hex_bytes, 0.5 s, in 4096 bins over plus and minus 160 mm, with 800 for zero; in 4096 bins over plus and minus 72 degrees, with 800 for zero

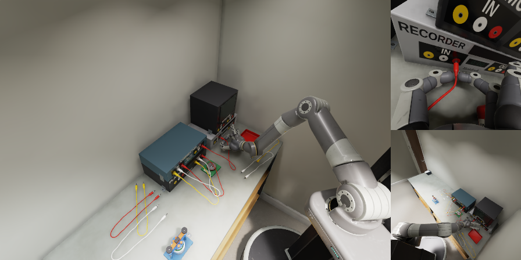R 200 978 990, -53 44 72, 64 -35 68, 7, tips 0 -17 158, 30 119 162, 0 13 160, -30 125 156. Base. Camera 1017, 0 67 75, 100 1 0

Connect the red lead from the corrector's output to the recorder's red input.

8168127FC800800800FFF8008D47728007C683C8006B97218007A884B800800800
